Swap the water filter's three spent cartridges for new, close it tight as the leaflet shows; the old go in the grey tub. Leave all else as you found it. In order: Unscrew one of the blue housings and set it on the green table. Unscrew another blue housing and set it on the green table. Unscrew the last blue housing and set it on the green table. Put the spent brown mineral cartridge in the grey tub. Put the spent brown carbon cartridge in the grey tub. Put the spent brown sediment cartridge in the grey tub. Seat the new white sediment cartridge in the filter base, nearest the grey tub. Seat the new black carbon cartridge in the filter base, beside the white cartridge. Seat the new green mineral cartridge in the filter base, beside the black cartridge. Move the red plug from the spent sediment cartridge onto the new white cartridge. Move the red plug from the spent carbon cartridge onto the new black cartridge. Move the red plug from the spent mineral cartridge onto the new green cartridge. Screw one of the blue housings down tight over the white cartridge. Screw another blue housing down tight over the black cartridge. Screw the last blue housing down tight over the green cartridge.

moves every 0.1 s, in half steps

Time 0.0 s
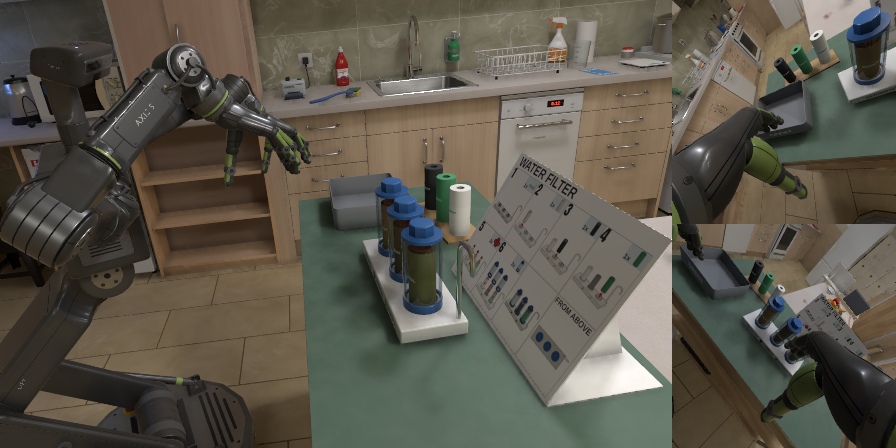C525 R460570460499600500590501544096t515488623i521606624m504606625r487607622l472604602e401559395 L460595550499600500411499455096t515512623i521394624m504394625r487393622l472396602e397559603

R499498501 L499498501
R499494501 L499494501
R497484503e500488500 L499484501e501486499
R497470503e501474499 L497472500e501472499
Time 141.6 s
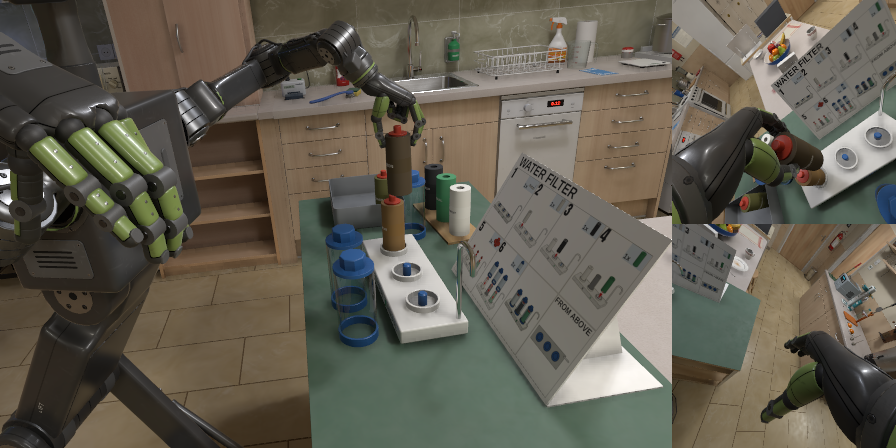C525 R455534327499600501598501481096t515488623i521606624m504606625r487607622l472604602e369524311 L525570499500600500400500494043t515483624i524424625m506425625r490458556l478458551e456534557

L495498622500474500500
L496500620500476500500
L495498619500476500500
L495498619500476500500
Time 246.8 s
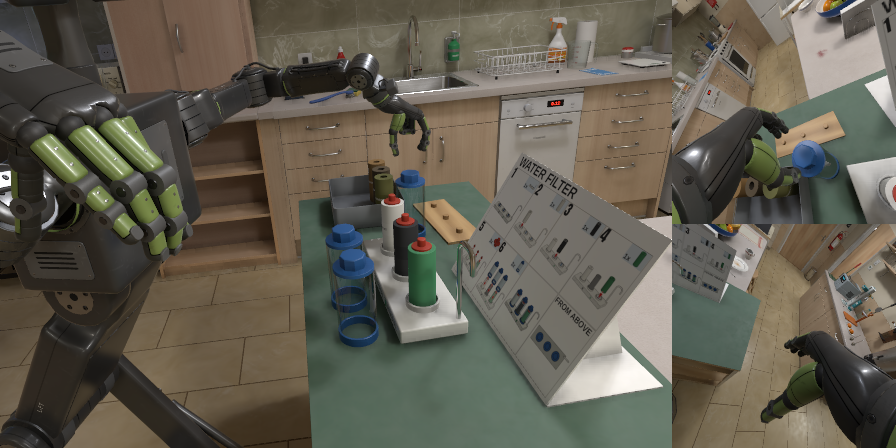C525 R455534328499600501598501480096t515488623i521606624m504606625r487607622l472604602e369524311 L537590545500600499408500462058t515490624i523417625m506417626r490459566l479461560e443547564

hold
hold
L497508500
L497520500
L497536500
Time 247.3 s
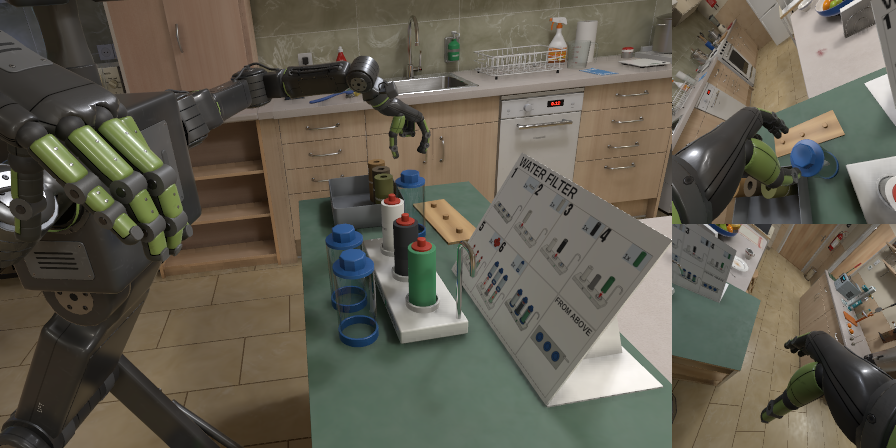C525 R455534328499600501598501480096t515488623i521606624m504606625r487607622l472604602e369524311 L537592545500600500408500462058t515490624i523417625m506417626r490459566l479461560e443548564

L497546500
L497550500
L499546499
L499536499501500499500
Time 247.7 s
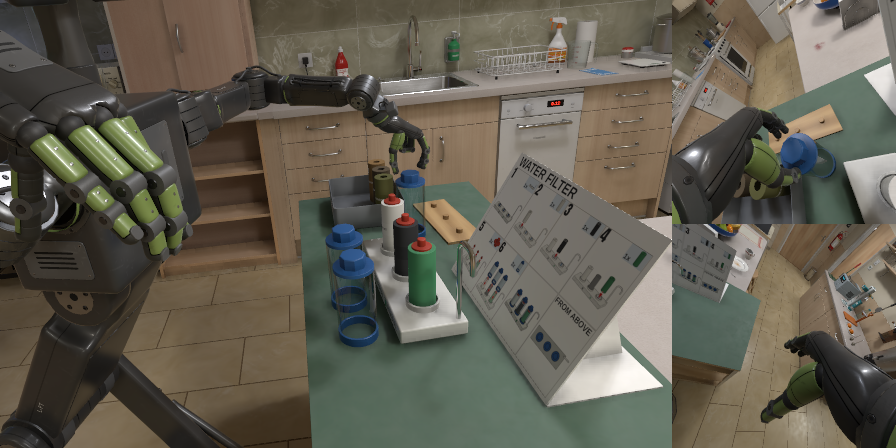C525 R455534328499600501598501480096t515488623i521606624m504606625r487607622l472604602e369524311 L537603545500600500407500462058t515490624i523417625m506417626r490459566l479461560e442549564

L500524500
L500510500
hold
L499498499
hold
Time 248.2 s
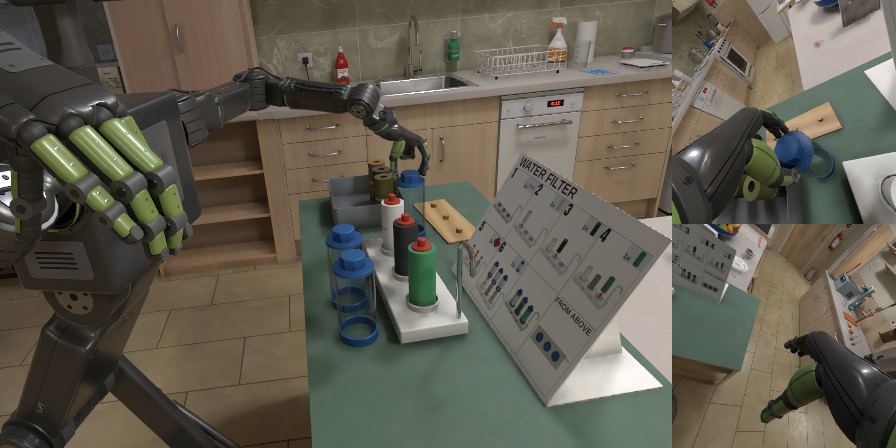C525 R455534328499600501598501480096t515488623i521606624m504606625r487607622l472604602e369524311 L537606545500600500407500462058t515490624i523417625m506417626r490459566l479461560e442549564

Lt500495500i500505500m500505500
hold
Lt500495500m500506500
L500498500500498500500t500496500i500505500m500506500
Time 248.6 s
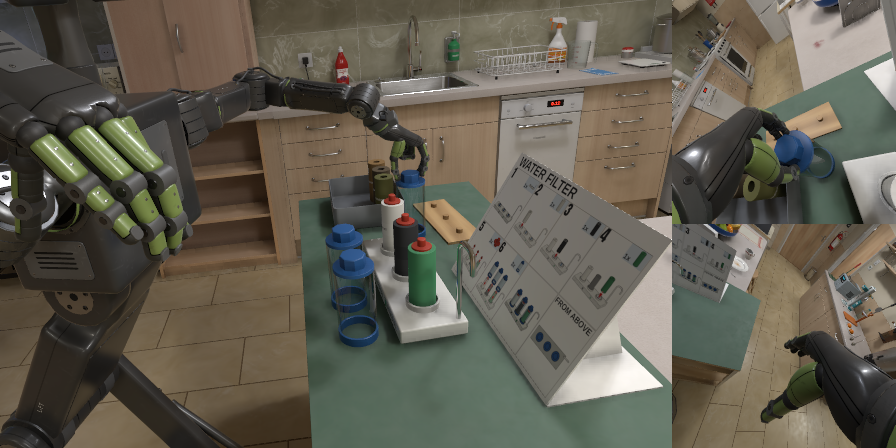C525 R455534328499600501598501480096t515488623i521606624m504606625r487607622l472604602e369524311 L537606545500600500407500462049t515485625i523421625m506422626r490459566l479461560e442549564

Lt500496500i500505500m500506500
Lt500496500i500505500m501506500
Lt500496500i500505500m501501500
Lt500494499i500503499m500503498
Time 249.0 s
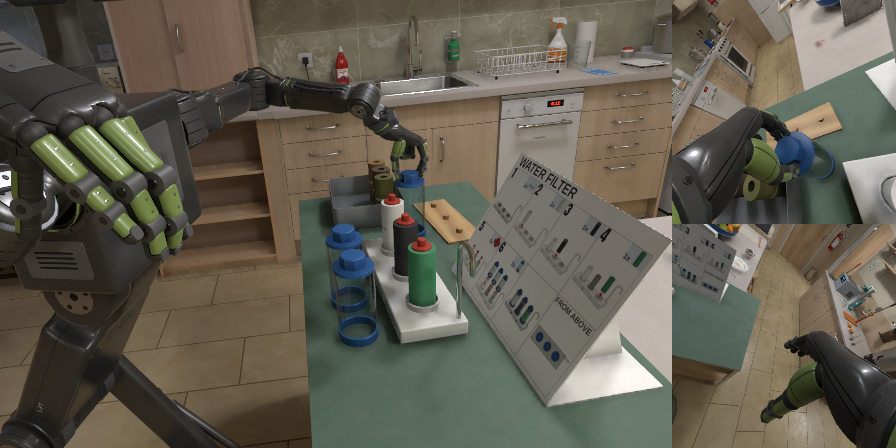C525 R455534328499600501598501480096t515488623i521606624m504606625r487607622l472604602e369524311 L537606545500600500408500461042t515483625i524426626m507426626r490459566l479461560e443549564

L499498499t501482496i499508498m499509496r500500497l500499498
Lt502471492i499513497m499515495l501500497
Lt503469491i499515497m500515495r500500497
Lt502469491i499516496m500517495r500500497l501500497
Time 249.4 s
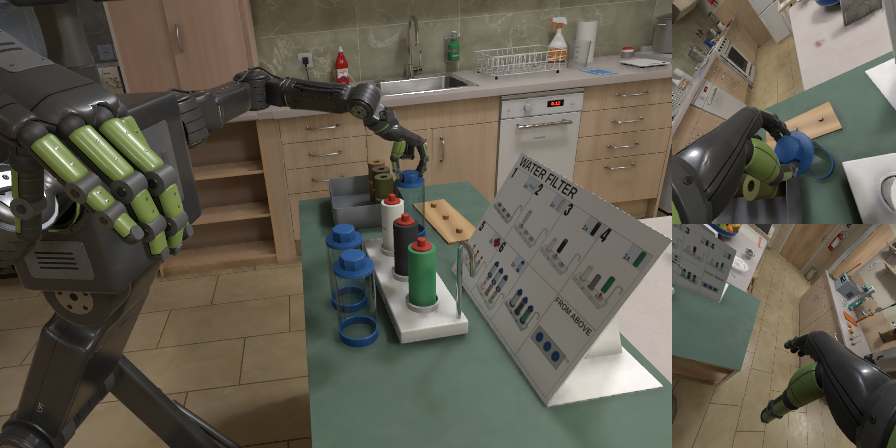C525 R455534328499600501598501481096t515488623i521606624m504606625r487607622l472604602e369524311 L537606545500600500408500461039t516481624i524427625m506427625r490459563l479461557e443549564

Li498517496
L500494500r500500497l500500498
L499484499r500500497l500500498
L499472499500498500500
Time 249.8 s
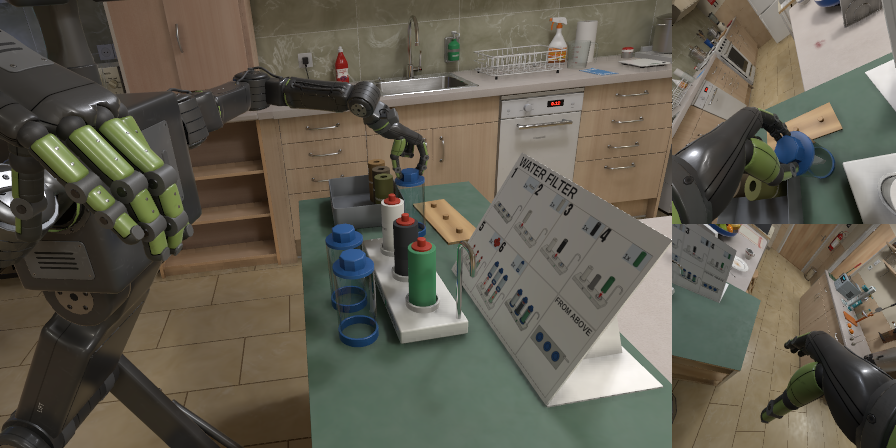C525 R455534328499600501598501480096t515488623i521606624m504606625r487607622l472604602e369524311 L537605545500600500408500461039t515481624i524427625m506428625r490459560l479461554e443549564

L497454500500488500500t503468491i498515497r500499497l500499498
L497436500500478500500
L499414499500462500500
L499398499499450501500i498516496r500499498l500499499
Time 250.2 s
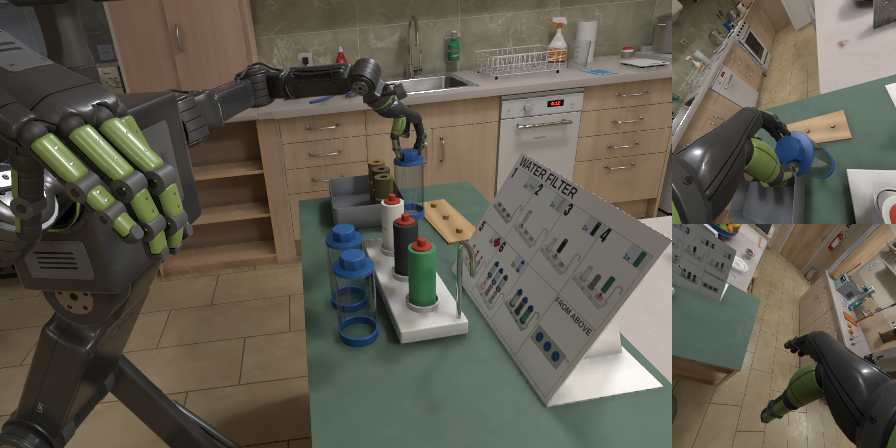C525 R455534328499600501598501480096t515488623i521606624m504606625r487607622l472604602e369524311 L537592545500600500416500446039t516481624i524427626m506428625r490459557l479460552e445547563

L501388499500442503500
L501384499501440501500
L499382496500438500500e561450462
L496390496500440500500e556442457
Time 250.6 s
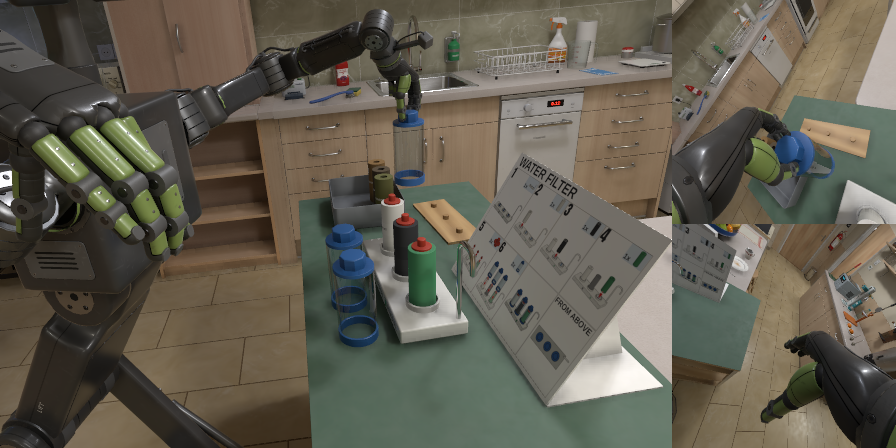C525 R455534328499600501598501480096t515488623i521606624m504606625r487607622l472604602e369524311 L537565544501600500453500412038t516481624i524427625m506428625r490458556l478459551e457540557

L490420482500448503500e545452460
L484456465500460503500e531450466
L483472460501464501500e515432467
L481472462501464501500e506418463
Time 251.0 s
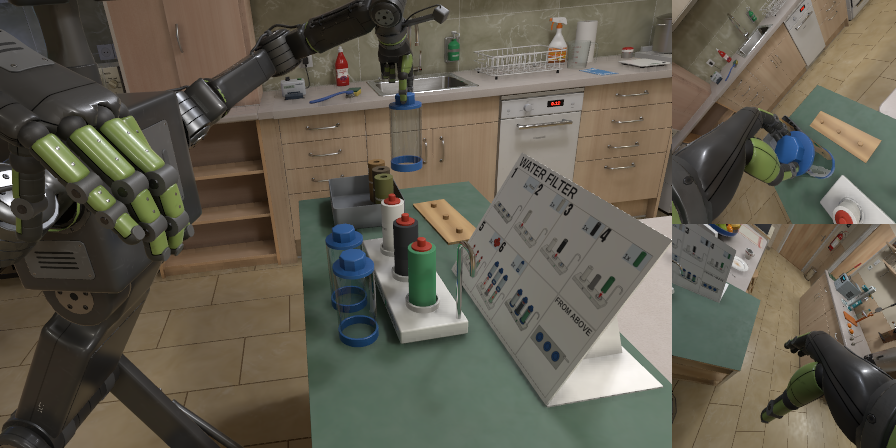C525 R455534328499600501598501480096t515488623i521606624m504606625r487607622l472604602e369524311 L534555537500600500482500402038t516481624i524427625m506428625r490458556l478459551e464527549

L473478442499456501500e505406449
L461488414499446501500e507400431
L454496401500442500500e512408417
L454500401500440500500e515426414
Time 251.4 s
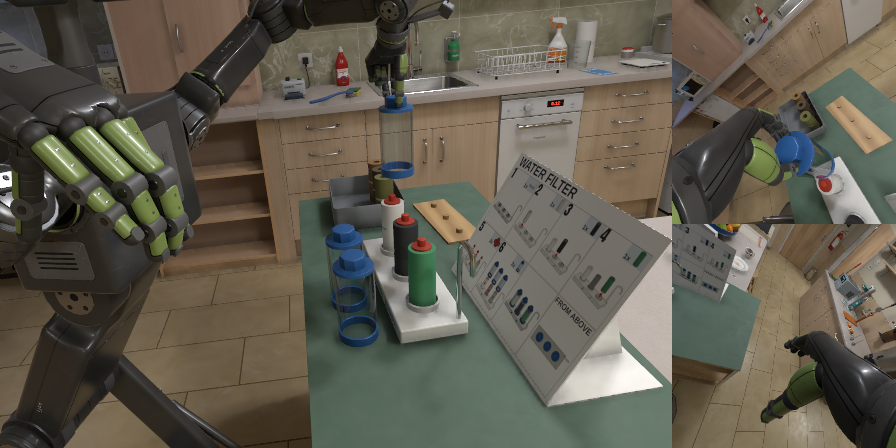C525 R455534327499600501598501480096t515488623i521606624m504606625r487607622l472604602e369524311 L526554519501600500522500403038t516481624i524427625m506428625r490458556l478459551e465507535

L464514422499444501500e521458431
L477536449497452503500e527492456
L489544477497464503500
L496536496499476501500
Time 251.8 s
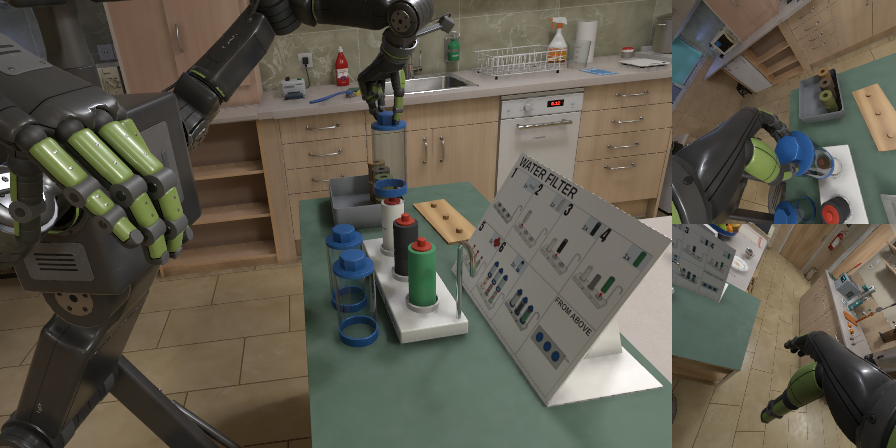C525 R455534327499600501598501481096t515488623i521606624m504606625r487607622l472604602e369524311 L522561509500600501553501415038t516481624i524427625m506428625r490458556l478459551e470502525

L497520503499488501500
L499506501
hold
hold
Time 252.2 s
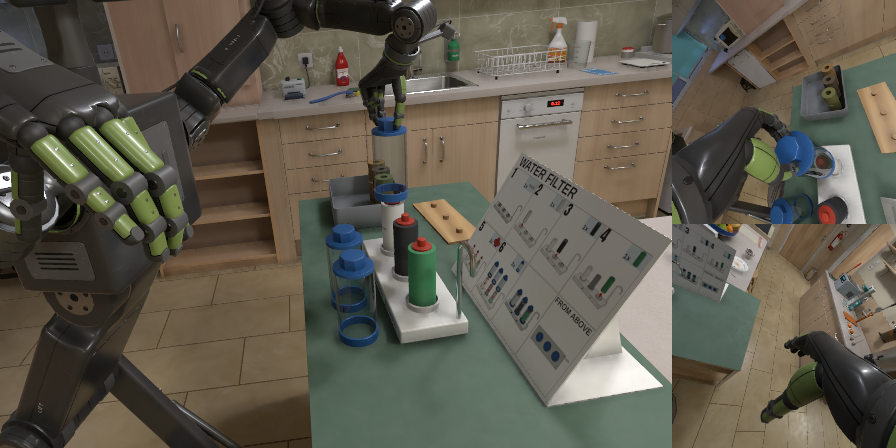C525 R455534327499600501598501480096t515488623i521606624m504606625r487607622l472604602e369524311 L522563509500600500556500417038t516481624i524427625m506428625r490458556l478459551e471504524

L499508501
L499520504
L499534504
L500546503499500499500
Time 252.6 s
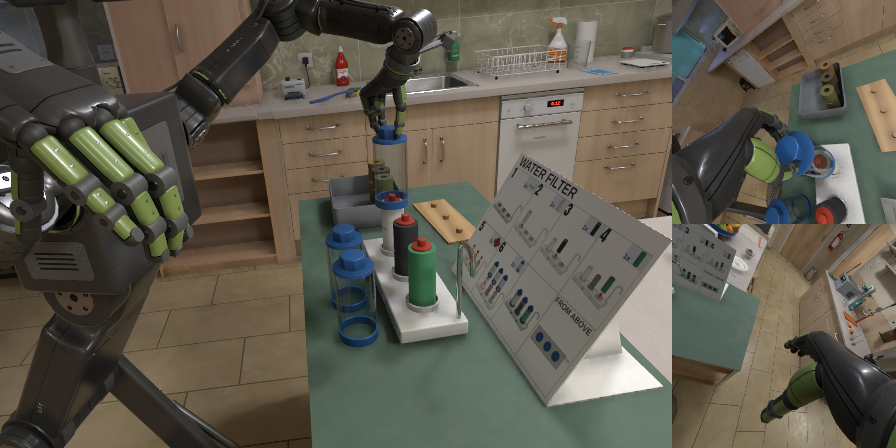C525 R455534327499600501598501480096t515488623i521606624m504606625r487607622l472604602e369524311 L522567510499600500555500417038t516481624i524427625m506428625r490458556l478459551e472506525

L499556501
L499558501
L499558501e513518501
L499556501e513516499
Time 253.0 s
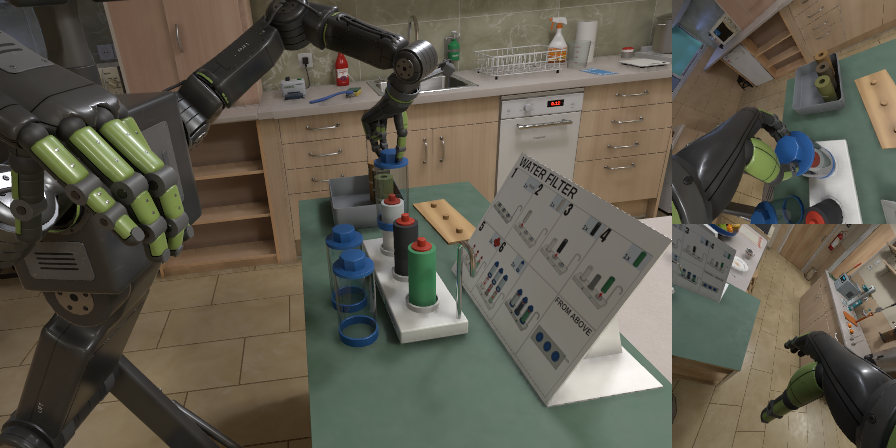C525 R455534327499600501598501480096t515488623i521606624m504606625r487607622l472604602e369524311 L522580510500600500555500417038t516481624i524427625m506428625r490458556l478459551e475510526

L497550500
L496544501e511526508
L497534503e509528511
L499524501e506522508
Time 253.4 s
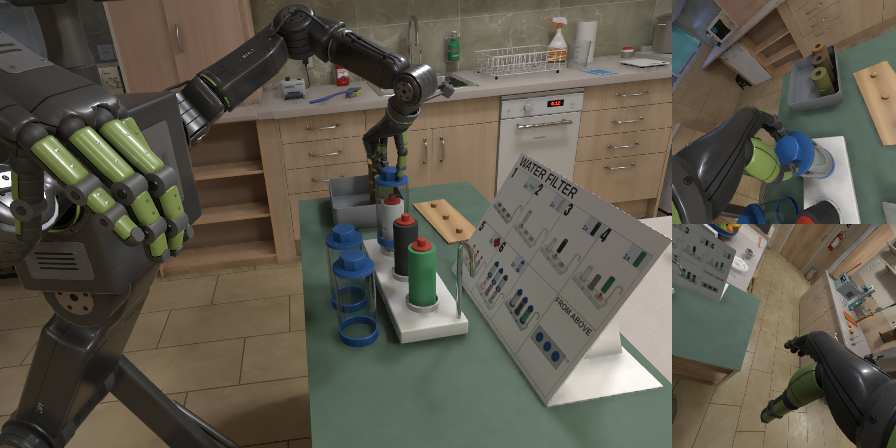C525 R455534327499600501598501480096t515488623i521606624m504606625r487607622l472604602e369524311 L522591510500600500555500417038t516481624i524427625m506428625r490458556l478459551e478515527

L499510501
L497500500
hold
hold
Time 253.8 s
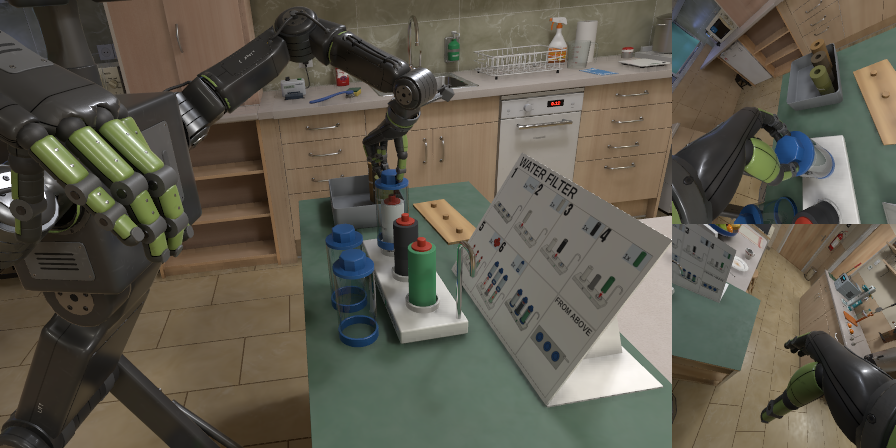C525 R455534327499600501598501480096t515488623i521606624m504606625r487607622l472604602e369524311 L522593510500600500555500417038t516481624i524427625m506428625r490458556l478459551e478517528

hold
L499498501
L497500503
L497502503
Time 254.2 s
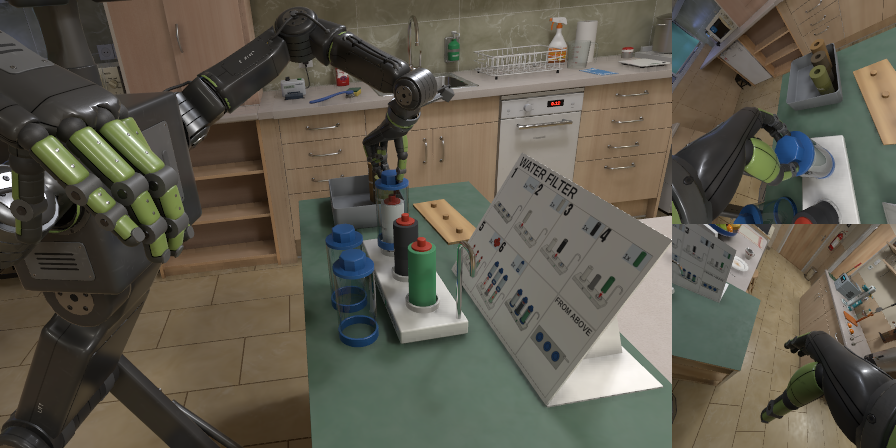C525 R455534327499600501598501481096t515488623i521606624m504606625r487607622l472604602e369524311 L522593510500600500555500417038t516481624i524427625m506428625r490458556l478459551e478517528

L497504503
L499506501
L497506500
L497506500m500515495r500499500l500499499
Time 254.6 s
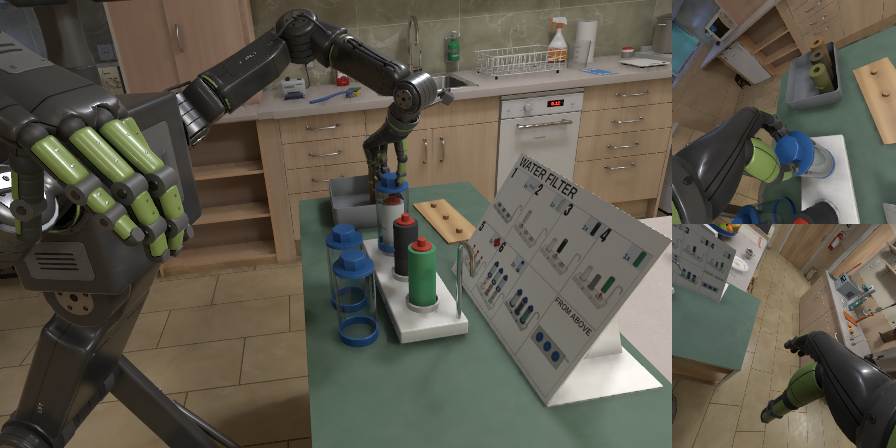C525 R455534327499600501598501480096t515488623i521606624m504606625r487607622l472604602e369524311 L522595510500600500555500417038t516481624i524427625m506428625r490458556l478459551e479518528

L499506501
L499506501
L497498503
hold
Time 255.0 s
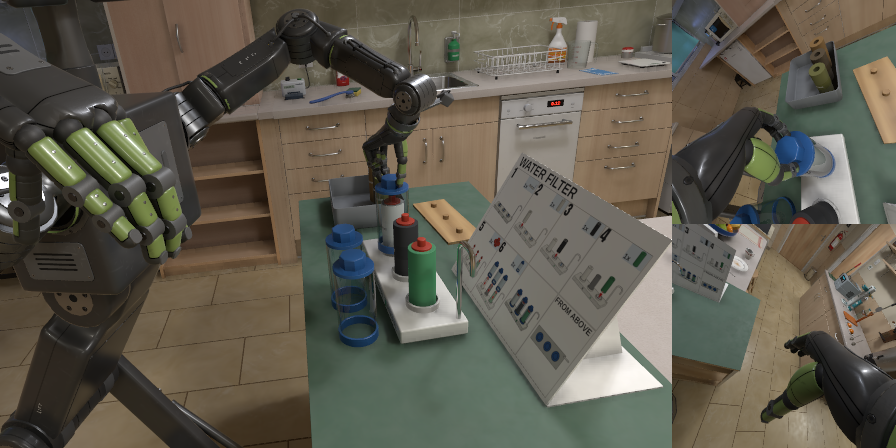C525 R455534327499600501598501480096t515488623i521606624m504606625r487607622l472604602e369524311 L522595509500600500555500417039t516482625i524428625m506428625r490457556l478458551e479518528

L499498504
hold
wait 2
L499498504499524499500t503469491i498514497m499514496e494510517
L499498504499550499500t502471492i498513497m499512496
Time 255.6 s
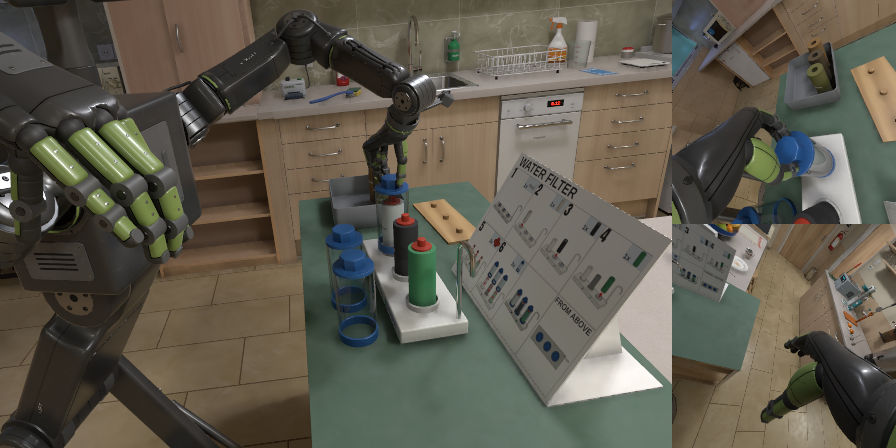C525 R455534327499600501598501480096t515488623i521606624m504606625r487607622l472604602e369524311 L522595509500600500549500413039t516482625i524428625m506428625r490457556l478458551e478519529

L499498504500574500500t502473493i498512497m500512497e478512540
L499498504501592499500t501474493m500511497e468522555
L497498503500602497500t501475493i499511497m501510497e456534569
L497498503499604499500t501476494e448546575
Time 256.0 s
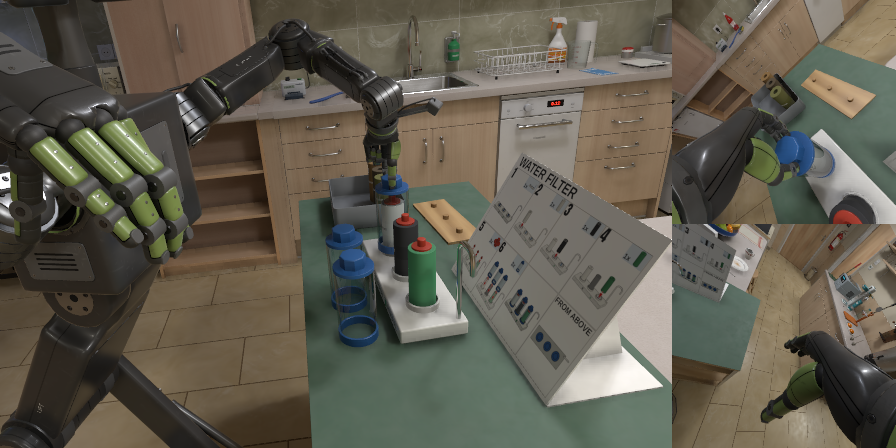C525 R455534327499600501598501481096t515488623i521606624m504606625r487607622l472604602e369524311 L522595510500600500486500401039t516482625i523427625m506428626r490457556l478458551e472523540

L499498501499602499500e440560578
L499498501500602497500e430572577
L497498500500602497500t500477494i499511498
L497496500500602497500
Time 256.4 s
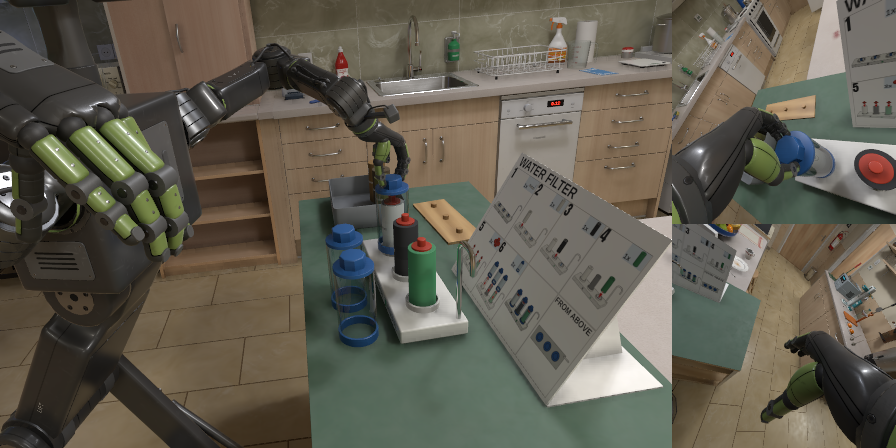C525 R455534328499600501598501481096t515488623i521606624m504606625r487607622l472604602e369524311 L522596510499600500421499439039t517481624i524427625m506428626r490457556l478458551e457537556

L497496500499602499500
L497496500499598499500t499478495
L497496500500594497500
L496496499499588499500
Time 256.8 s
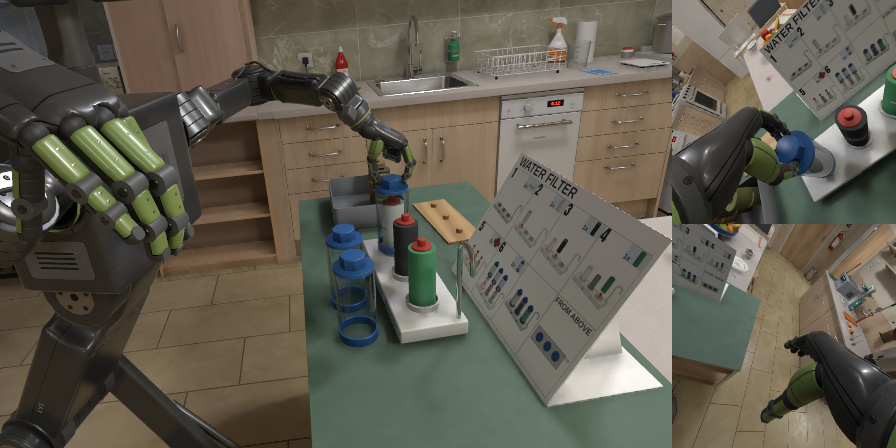C525 R455534328499600501598501480096t515488623i521606624m504606625r487607622l472604602e369524311 L522596510499600500400499499039t517481624i524426625m507427626r490457556l478458551e442547564

L496496501499584499500
L496496501499584499500
L496496501500582500500
L496496501500582500500
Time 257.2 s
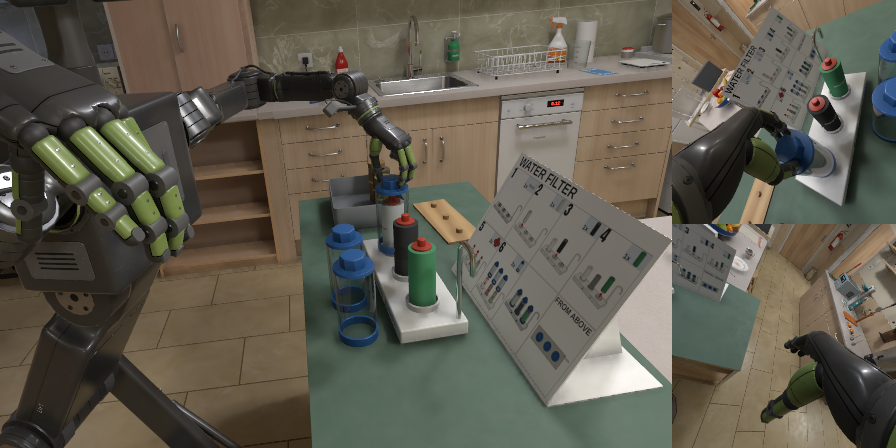C525 R455534327499600501598501480096t515488623i521606624m504606625r487607622l472604602e369524311 L522596510500600501424499566039t516480624i525425626m507426626r490457556l478458551e440548565

L496496501499584501500
L496496501499590501500
L496496501500598500500
L496496501500602500500e579468457
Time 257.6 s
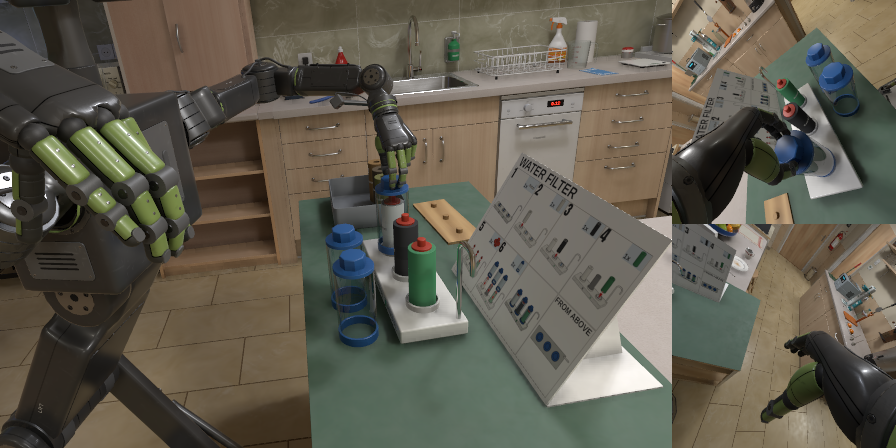C525 R455534327499600501598501480096t515488623i521606624m504606625r487607622l472604602e369524311 L522596510501600501483499598039t515479624i524425626m507426626r490457556l478458551e451544560

L496496504501602501500
L496496504501604501500
L496498504501604501500t502481495i498514497m499514496
L496498504503602500500e572486436
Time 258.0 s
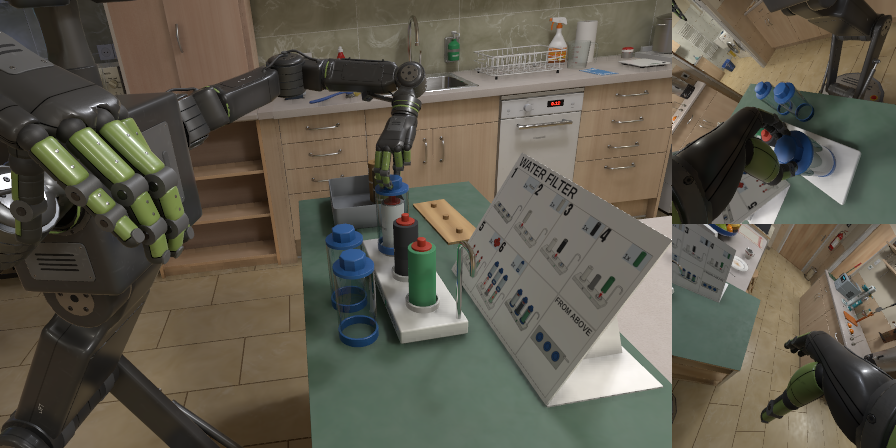C525 R455534327499600501598501480096t515488623i521606624m504606625r487607622l472604602e369524311 L522596509501600500549500587039t514479624i524426626m506425626r490457556l478458551e468540548

L496498504503602500500e561478436
L496496504503590500500t504480495
L499496504503568500500
L499496504501540501500
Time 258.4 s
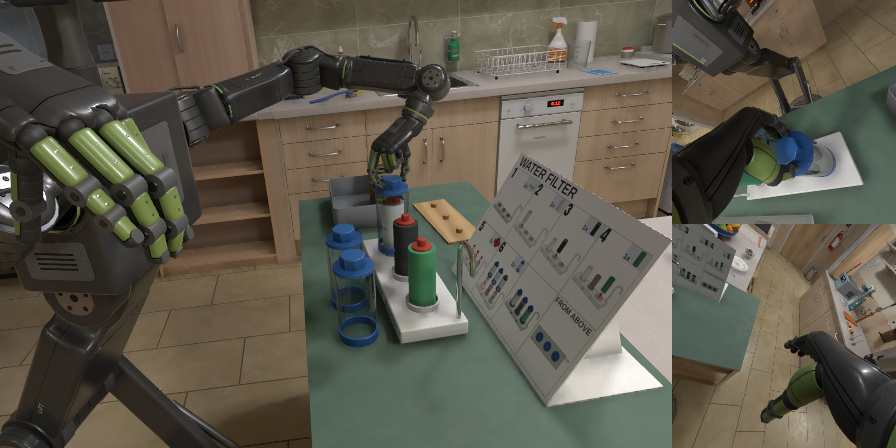C525 R455534327499600501598501480096t515488623i521606624m504606625r487607622l472604602e369524311 L522596509501600499595499530039t514481624i524427625m505427626r490457556l478458551e478537538

L497496506501516501500
hold
hold
L499498504t502484497i499508499m501508498
Lt501495500i500502500m500502500
